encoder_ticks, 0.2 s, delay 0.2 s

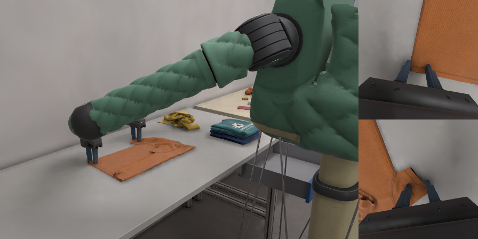R joints 75 16 -107 62 86 -65 -37, 915 -43 815, -1 0 -100, 100 -7 -1, 36. L joints 59 37 -78 75 67 -76 -55, 872 273 814, 0 0 -100, -100 6 0, 38. Torso joints 840. Base. Camera -353 1113 1473, 61 -73 -31, -77 -64 0
2904,2233,835,2754,3031,1309,1623,36,2714,2471,1163,2904,2812,1178,1418,38,840,0,0,2048

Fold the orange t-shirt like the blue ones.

2902,2234,834,2757,3026,1314,1628,29,2711,2473,1163,2907,2810,1183,1418,31,839,0,0,2048
